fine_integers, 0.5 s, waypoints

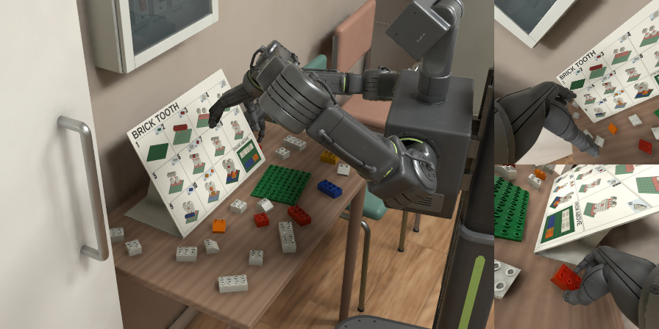R 549 -328 24, 0 0 -100, 67 74 0, 23, tips 13 15 105, 13 63 105, 5 37 62, -8 34 55, -18 33 50. L 471 52 306, 0 0 -100, -100 0 0, 81, tips 13 10 103, 18 -89 104, 3 -90 105, -11 -90 102, -24 -88 86. Base. Camera 46 1296 1058, 25 -80 -55, -95 -31 0
54856,-32803,2445,11272,29274,-5,2266,1271,1479,10467,1261,6337,10534,531,3674,6242,-843,3378,5535,-1793,3284,4994,47115,5209,30568,22223,-22205,-45,8060,1264,1035,10330,1773,-8905,10425,333,-8955,10524,-1054,-9011,10210,-2363,-8791,8572,0,0,0

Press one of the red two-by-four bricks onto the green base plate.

54816,-32823,2065,11276,29261,-18,1893,1284,1734,10441,1281,6152,10581,534,3672,6309,-843,3378,5611,-1767,3286,5003,47109,5214,30570,22215,-22218,-21,8060,1264,1035,10330,1773,-8905,10425,333,-8955,10524,-1053,-9011,10210,-2363,-8791,8572,0,0,0
